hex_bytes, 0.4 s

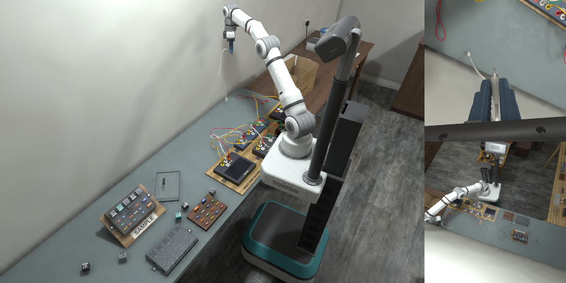R 83 815 1669, 2 100 -9, -9 -9 -99, 9. Base. Camera 1279, -3 68 73, 100 4 0

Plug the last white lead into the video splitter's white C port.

800800800800800800FFF800800800
